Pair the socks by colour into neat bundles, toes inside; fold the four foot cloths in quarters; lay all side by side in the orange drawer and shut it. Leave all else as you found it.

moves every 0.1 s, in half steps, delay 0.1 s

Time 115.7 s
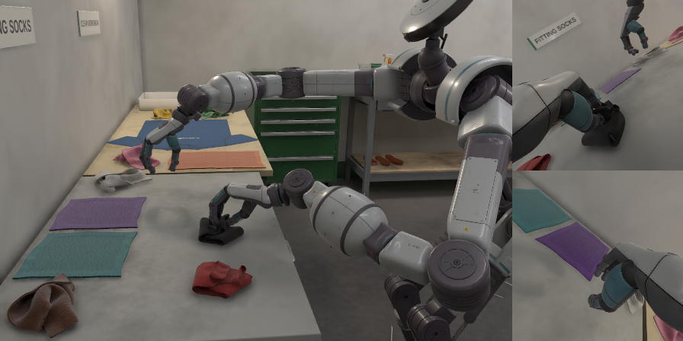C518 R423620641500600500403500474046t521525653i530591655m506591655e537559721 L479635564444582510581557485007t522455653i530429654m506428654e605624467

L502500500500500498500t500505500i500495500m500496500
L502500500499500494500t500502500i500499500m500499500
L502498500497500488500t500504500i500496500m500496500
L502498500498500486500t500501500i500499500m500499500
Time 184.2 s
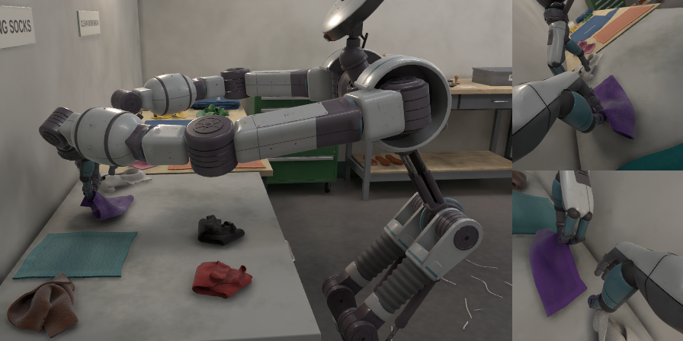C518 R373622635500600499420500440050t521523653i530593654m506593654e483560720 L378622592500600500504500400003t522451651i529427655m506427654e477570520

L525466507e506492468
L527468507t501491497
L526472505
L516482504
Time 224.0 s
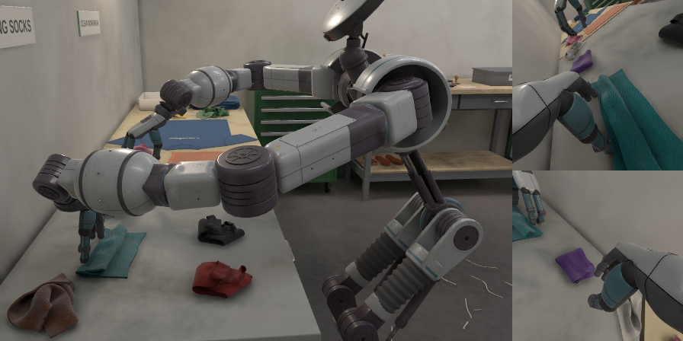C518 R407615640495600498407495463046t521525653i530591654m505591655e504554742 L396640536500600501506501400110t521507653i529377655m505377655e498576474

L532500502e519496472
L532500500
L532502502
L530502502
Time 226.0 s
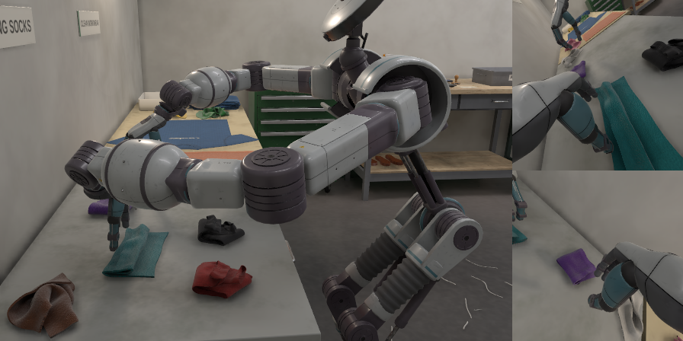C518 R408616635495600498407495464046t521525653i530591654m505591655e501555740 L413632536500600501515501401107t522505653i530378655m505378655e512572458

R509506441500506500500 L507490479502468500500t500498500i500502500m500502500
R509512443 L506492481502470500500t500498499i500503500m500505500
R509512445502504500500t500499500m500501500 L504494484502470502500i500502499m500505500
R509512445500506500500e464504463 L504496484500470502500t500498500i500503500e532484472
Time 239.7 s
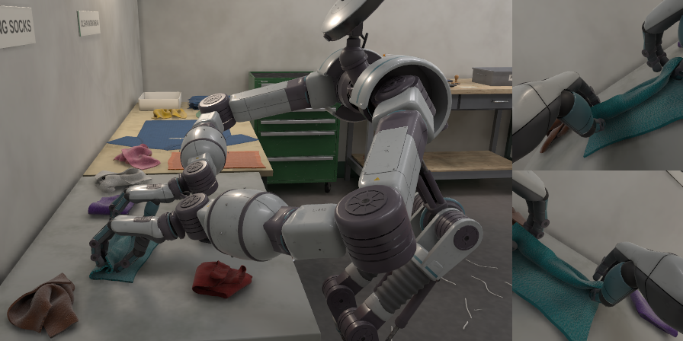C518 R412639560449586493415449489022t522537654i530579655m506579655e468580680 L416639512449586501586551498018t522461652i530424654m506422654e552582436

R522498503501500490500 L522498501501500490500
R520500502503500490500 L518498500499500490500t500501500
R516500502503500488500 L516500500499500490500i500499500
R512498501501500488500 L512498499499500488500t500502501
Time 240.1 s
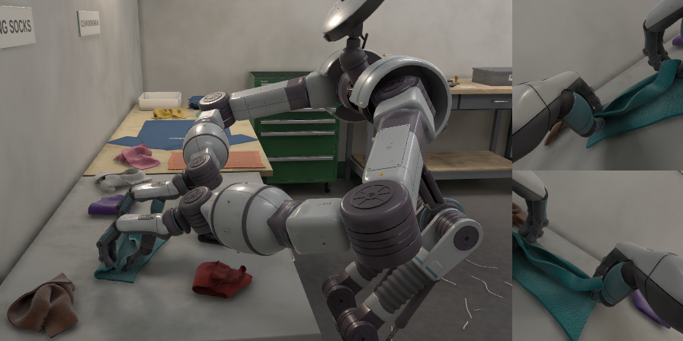C518 R416639561455589495411455488022t521537654i530579655m506579655e467579680 L421639512455589501589545498017t522461652i530425654m506423654e553580435

R510494501501500488500t500499500i500501500m500501500 L510492499499500488500m500499501
R508482501502500486500t500498500m500502500e496478502 L508482499500500486500i500498501
R506470501502500484500t500499500m500501500e494470501 L506470501500500484500t500501500i500497500m500498500
R502460500502500484500t500497500i500503500m500503500e494466501 L502460500500500482500t500504500i500494500m500495500
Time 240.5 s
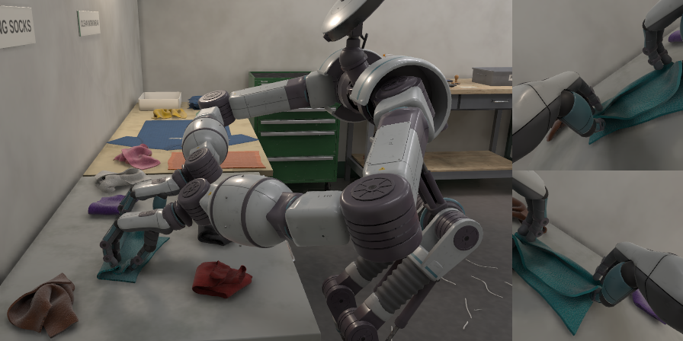C518 R419637561464593496407464488024t521536654i530580655m506580655e467575681 L423637511464593500593536498020t521463653i530423654m506422655e552575434

R502458500502500482500t500499500i500501500m500501500e494468501 L502456500500500482500t500501500i500498500m500498500
R500460500502500484500t500496500i500504500m500504500e494468499 L500460500500500486500t500504500i500496500m500496500
R500466502501500488500t501500500i500501500m500501500 L500470498499502488500t500502500m500498500
R497474508501500490500t500496500i500504500m500504500 L498476496499504488500t500505500i500495500m500495500
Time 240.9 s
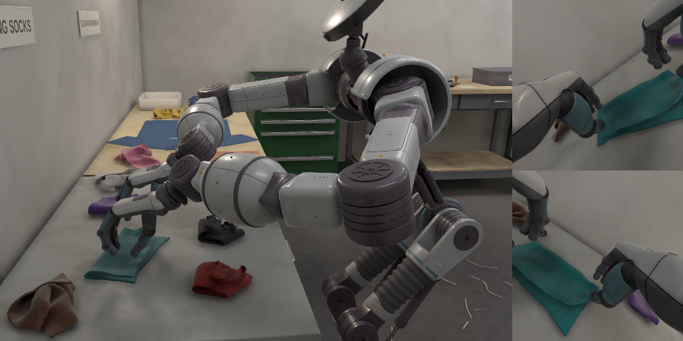C518 R420628561475597497404475488030t521533654i530583655m506583655e466569682 L424629512475597500597525498028t521466653i530418654m506418654e549569434

R496476514501498490500t500499500i500501500m500500499 L498480496499506490500t500502500i500498500m500499500
R495478524501494492500t500496500i500503500m500503500 L498482496499510492500t500504500i500496500m500497500
R494480532501492492500t500499500i499500500m500501500 L499482492501514492500t500502500i500498500e500474496
R493480541501492492500t500496499i500503500m500504500 L499484490501520492500t500503500i500497500m500497500
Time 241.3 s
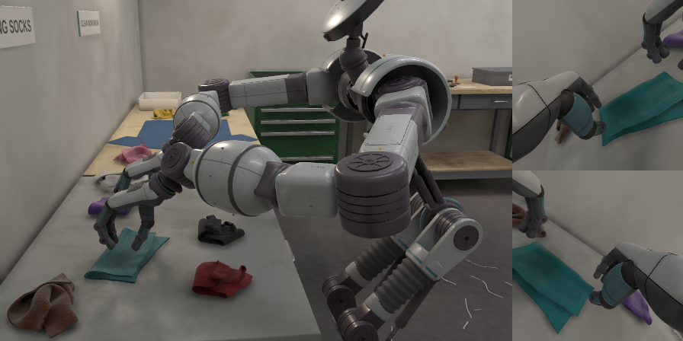C518 R419624565482598497403482485035t521530654i530586655m506585654e467566687 L424624510482598501598518492035t521470653i530414654m506414654e549565433

R492480547501490492500t500499500i500501500m500501500e517476556 L499486488499522492500
R491484555501488494500t500497500i500504500m500503500e523474563 L500488486499526494500t500503500i500498500m500497500
R491486561501486494500t500499500i500501500m500501500 L498488484499528494500m500498500
R492488568501486494500t500497500i500503500m500503500 L498490484499530494500t500503500i500498500m500498500
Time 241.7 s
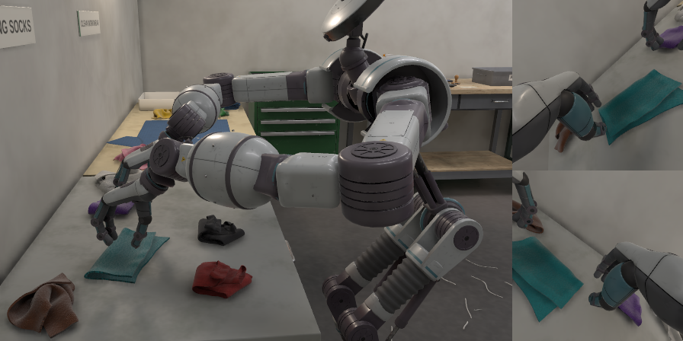C518 R418620576487599497404486477040t521528653i530588655m506588654e471561700 L425621508487599503596513475041t521472653i530412654m506411655e550561433

R489488571500484496500t501499500i500501500m500501500 L498492484500534496500
R489492575500484496500t501497500i500502500m500503500e541484576 L498494482500536498500i500498500m500498500
R491494573500484498500m500502500e543482574 L498496480500534498500
R494496548 L497498488500522500500
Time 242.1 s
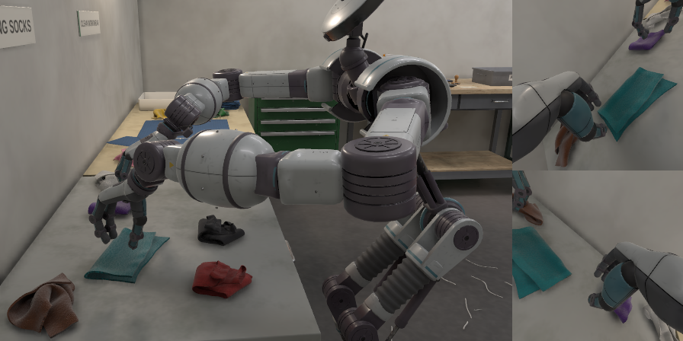C518 R416617591490599497407489465044t522526653i530590655m506591654e480558716 L424620504491599505587511451045t521475653i530410654m506409655e550559432

Ri500501500
hold
hold
R500500500
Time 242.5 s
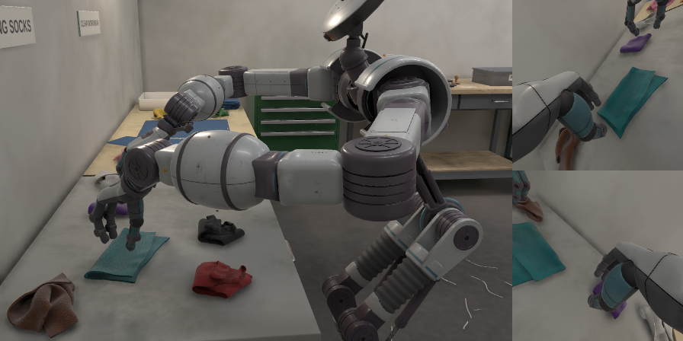C518 R415617595490599496408489463047t522525653i530591655m506592654e481558717 L424620503491599506583511446046t521475653i530409654m506409655e550560433

hold
R500500502500498500500 L502500502
R500500502 L502500500
hold
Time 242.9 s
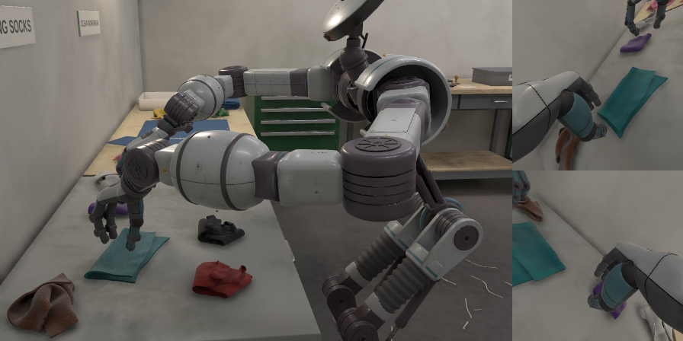C518 R415617595490599496408489462047t522525653i530591655m506592654e481558718 L424620503491599505583511446046t521475653i530409654m506409655e550560432

hold
hold
R493498541500504498500
R486496583500506496500e538490551
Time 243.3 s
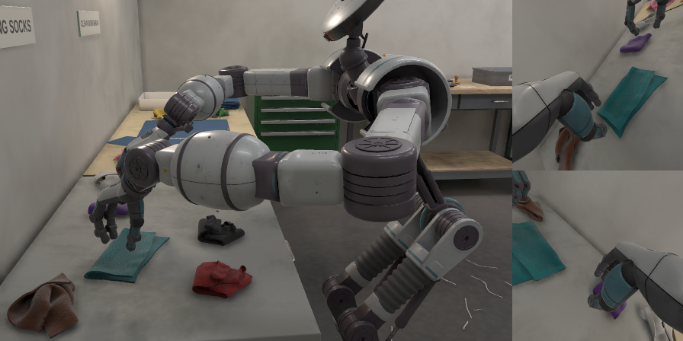C518 R415617598491599497408490463047t522525653i530591655m506592654e483558720 L424620503491599506584511446046t521475653i530409654m506409655e550560432

R484494601500506496500e547486560
R484494599500506496500e548488556
R483496595e548492552
R481498592502504498500t500499500i500501500m500501500e547492548 L500502498
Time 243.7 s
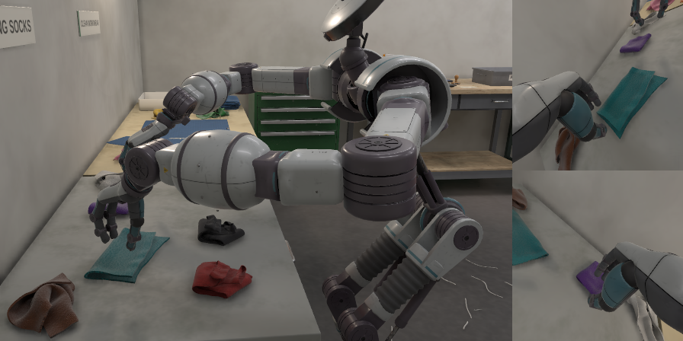C518 R411616620493600497406492467047t522525653i530591655m506592654e493555733 L424620503491599505583511446046t521475653i530409654m506409655e550560432

R481500590502506496500e543490543 L500502500500500498500
R481500590500506496500
R481502590500506496500 L500500500
R479500590502506496500
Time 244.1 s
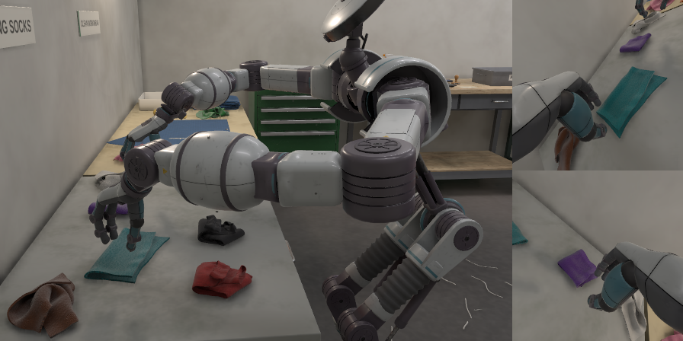C518 R407616639495600498404495471048t522524653i530592655m506592654e503554742 L424620503492599506584510446046t521475653i530409654m506409655e550560432

R479504592502508496500e537496529
R475508594500508498500e535492526
R475510594500506498500
R475514592502506496500
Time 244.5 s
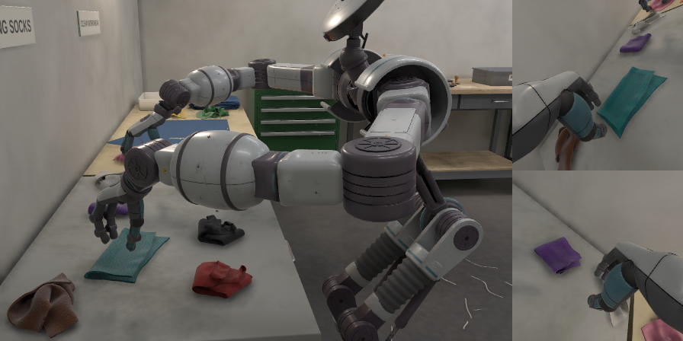C518 R402618659498600499403498476048t522524653i530592655m506592654e511554748 L425620503492599506584510446046t521475653i530409654m506409655e550560432

R473512587502506496500
R474516579500506498500
R475518572500506498500e515496510
R478520562
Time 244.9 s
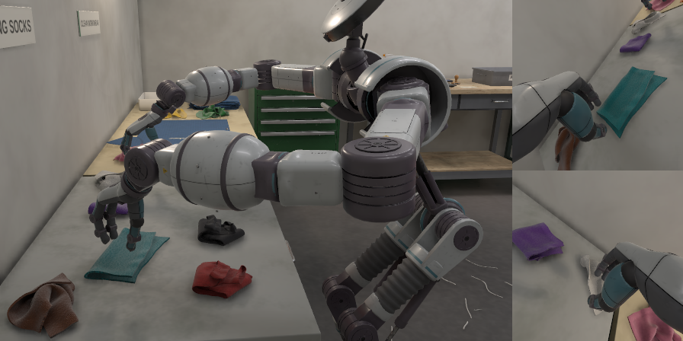C518 R397621677500600500402500480048t522524653i530592655m506592654e515554750 L424620503492599506584510446046t521475653i530409654m506409655e550560432

R478520550
R481530540
R482538530
R485542522
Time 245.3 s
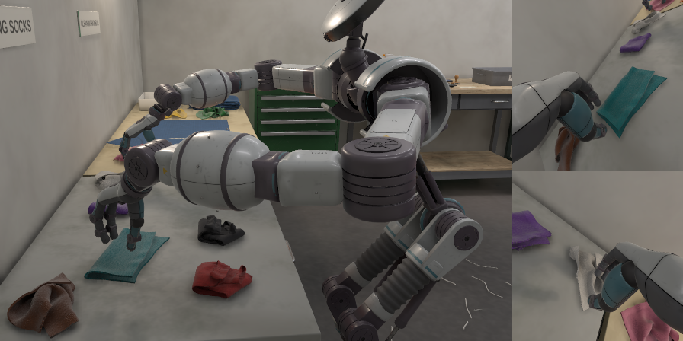C518 R393627686500600500402500480048t522524653i530592655m506592654e515556751 L425620503492599506584510446046t521475653i530409654m506409655e550560432

R490528513
hold
hold
hold
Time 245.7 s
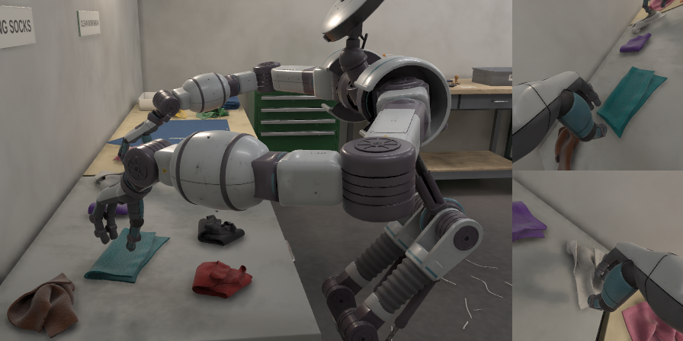C518 R391631688500600500402500480048t522524653i530592655m506592654e515557750 L424620503492599506584510446046t521475653i530409654m506409655e550560432

hold
R500502500500502500500
R500512500500498500500t500501500i500499500m500499500
R502528498500492502500
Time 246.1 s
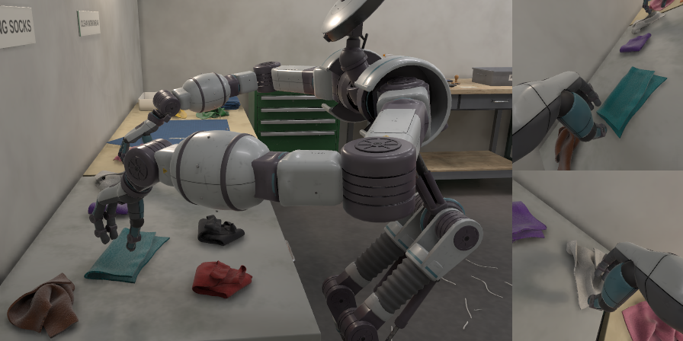C518 R391632688500600500402500480048t522524653i530592655m506592654e515557750 L424620503492599506584510446046t521475653i530409654m506409655e550560432

R502538498500490502500
R502536500500492502500
R500528500
R500524500500498502500
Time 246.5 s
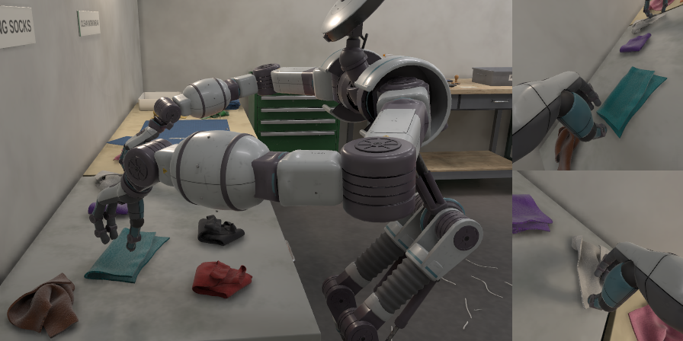C518 R392639688499600500403499474047t522525653i530591655m506592654e515560750 L424620503492599506584510446046t521475653i530409654m506409655e550560432

R500518500
R500512500
R500508500
hold
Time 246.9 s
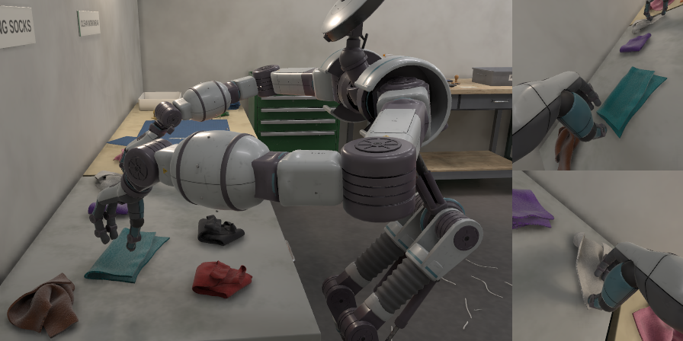C518 R392642687498600500403498474046t522525653i530591655m506591654e515561750 L425620503492599506584510446046t521475653i530409654m506409655e550560432

hold
Ri500499500
Rm500499500
Rt500502500i500498500
Rt500503500
Rt500508499i500495499m500498500
Rt500512498i500492498m500496499
Rt501513497i500491498m500495499
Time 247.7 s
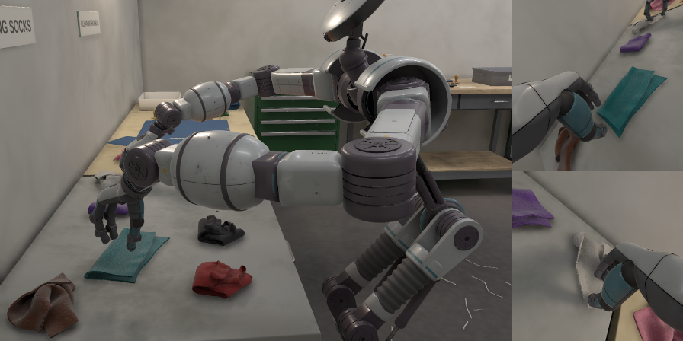C518 R392642687498600500403498474039t522530653i530587654m506590654e515561750 L425620503492599506584510446046t521475653i530409654m506409655e550560432

R498502500t501512498i500492499m500494499
Rt501510498i500493499m500494499e496494498
R498500500t501511497i500492498m500494499
Rt500508498i500494499m500495500
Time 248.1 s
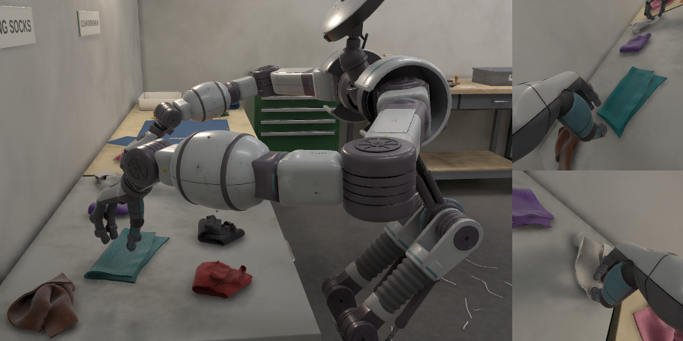C518 R391642687498600500403498474016t523544650i530577652m506583653e514560749 L424620503492599506584510446046t521475653i530409654m506409655e550559433

Rt499502500i500498500
Rt499500501i500499501m500497500
R498500500t500500501i500498500m500497500
Rt500503500i500496500m500496500
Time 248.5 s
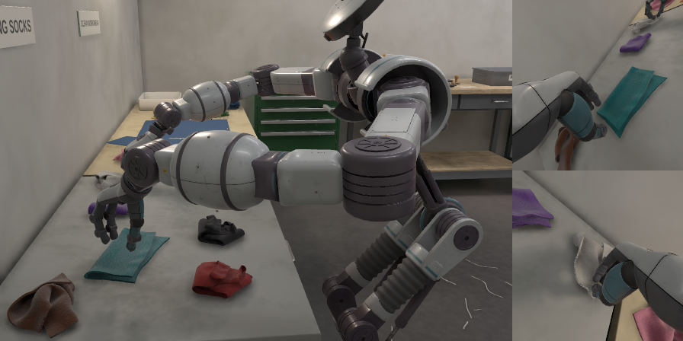C518 R391642687498600500403498474007t523548650i529572652m506578653e514560749 L425620503492599506584510446046t521475653i530409654m506409655e550560433

R498500498t501508498i500494499m500495500
R498500500t501510497i500493498m500495499
R498500500t501511496i500492497m500494498
R498502500t500508497i500494498m500495499
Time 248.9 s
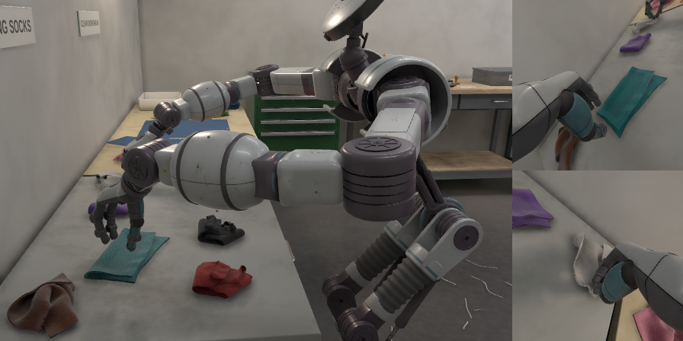C518 R391642687498600500403498474000t523554649i530568651m506573652e514560749 L424620503492599506584510446046t521475653i530409654m506409655e550560433

Rt501508497i500493498
R498500500t501509497i500492498m501497500
Rt501510496i499491497m501497499
Rt501511496i499490497m500497499
Rm500497499
R498500500t502511496
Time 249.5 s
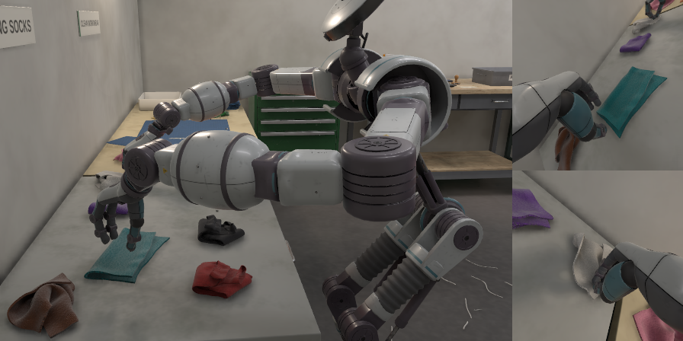C518 R390642687498600500403498474000t521555649i529568653m506568652e514560749 L424620503492599506584510446046t521475653i530409654m506409655e550560433

Rt502512496i500489496m500497500
hold
R500502500m500497499
Rt503513495i499488495m500496498
Rm500496499
hold
Ri500487495
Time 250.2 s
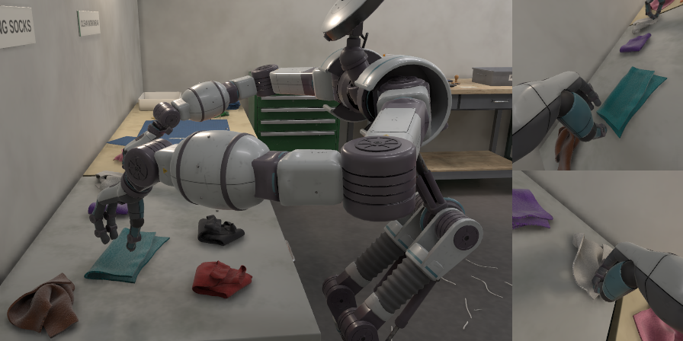C518 R390642687498600500403498474000t521555650i530567653m506566652e513560749 L425620503492599506584510446046t521475653i530409654m506409655e550560433

Rt503513495
hold
R500500500i500488496
R498492500t502510496i500489496m501498499
R496482498t502509497i499490496
R494476497t502508498i499491497m500499500
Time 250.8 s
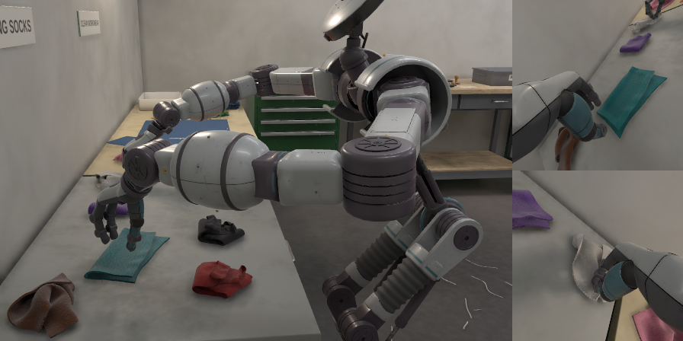C518 R390640687498600500403498474000t521555650i530567654m506565652e513560749 L424620503492599506584510446046t521475653i530409654m506409655e550560433

R494476497t502507498
R497476496
R497476496
R496478498
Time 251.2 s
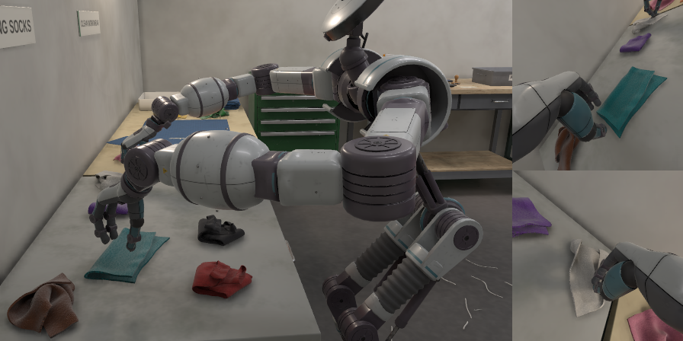C518 R389635686498600500403498474000t521555651i530567654m506565653e513559749 L424620503492599506584510446046t521475653i530409654m506409655e550560433

R494478497
R494476497t501507498
R496478498
R498486498
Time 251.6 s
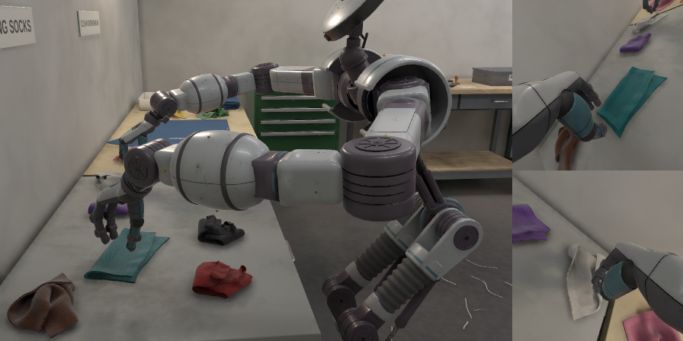C518 R388630686498600500403498474000t521555651i530567654m506565653e513558749 L424620503492599506584510446046t521475653i530409654m506409655e550560433

Rt501500500i500496499m500501501
Rt500495501i500499500m500503501
Rm500502501
hold
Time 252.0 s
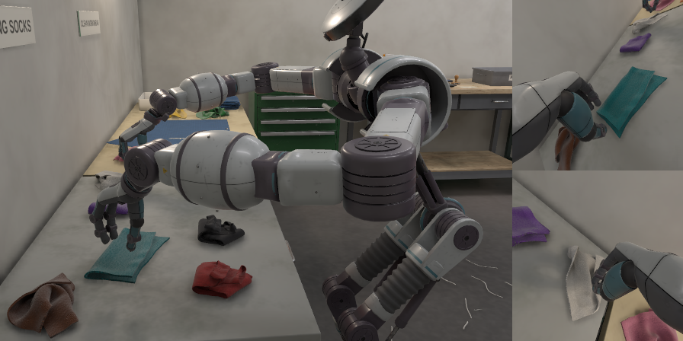C518 R388629686498600500403498474000t521551652i530567654m506567654e513557749 L424620503492599506584510446046t521475653i530409654m506409655e550560433

Rt501502499i500498499
R500502498t501508498i500494498m500498499
Rt502511496i499492497m500496498
Rt501507498i499495498m500498499
Rt501498501i499500500m500502501
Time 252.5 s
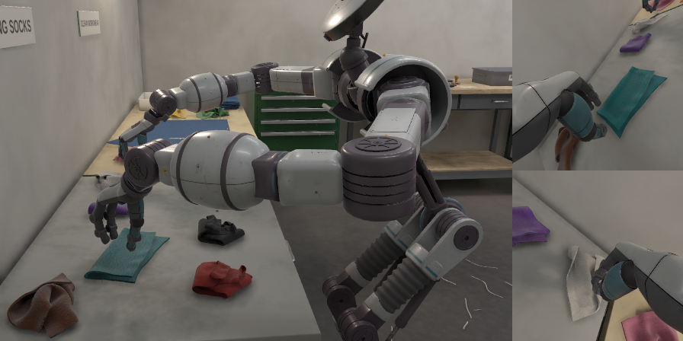C518 R388629685498600500403498474000t521553651i530566654m506565653e513557749 L424620503492599506584510446046t521475653i530409654m506409655e550560433

Rt501497501i500501500
hold
R502500498t501498500
R506502499500496498500t500496500i500502500m500503500
R508502499500494498500t500494501i500505501m500504501e502492502
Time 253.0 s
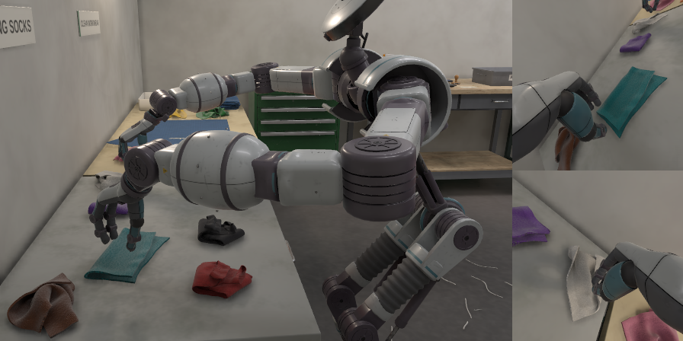C518 R388630685498600500404498474000t521550652i530567654m506568654e513557749 L424620503492599506584510446046t521475653i530409654m506409655e550560433

R510502499t500490501i500509501m500508501
R510504497500496500500t500495501i500505500m500504500
R510506497500494500500t500495501i500505500m500505500
R508506499t500499500i500501500m500502500
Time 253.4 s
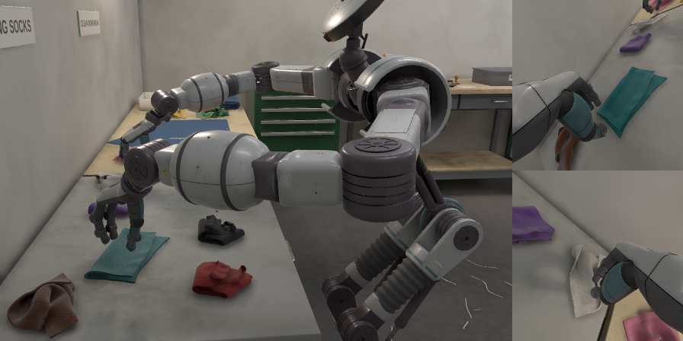C518 R390630685499600500405499470013t521541653i530574655m506574654e514557749 L424620503492599506584510446046t521475653i530409654m506409655e550560432

R508506499500496498500t501496500i500504500m500505500
R506508499500496498500t500498500i500502500m500502500
R506510499t500495500i500505500m500505500
R506510499500498500500t500498500i500502500m500502500
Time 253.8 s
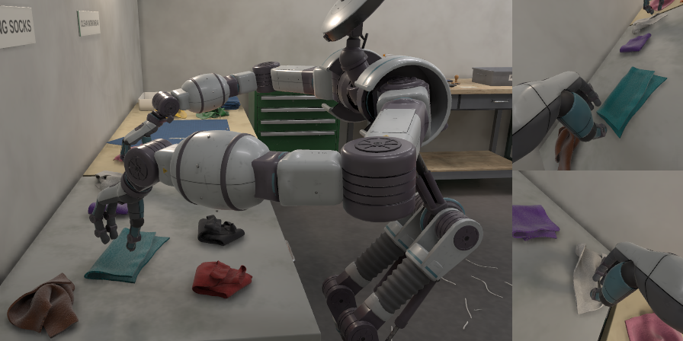C518 R392632684499600500406499467020t521538653i530578655m506578654e514557750 L424620503492599506584510446046t521475653i530409654m506409655e550560432

R506510499500496500500t500495500i500505500m500505500
R506510499t500498500i500502500m500501500
R504510498500498498500t500495500i500505500m500504500
R504510498t500498500i500502500m500502500
